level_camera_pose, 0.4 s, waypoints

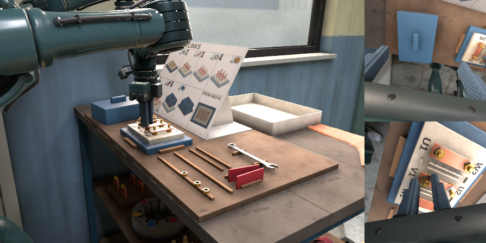R -102 279 860, 1 100 0, 36 0 93, 19. L -190 90 1097, 0 100 0, 53 0 -85, 110. Base. Camera 355, 0 31 95, 100 0 0
R475570465501600500536500593019 L452522524500600500553500415110 B500500500

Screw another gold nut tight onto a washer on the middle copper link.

R474570465500600499450501587019
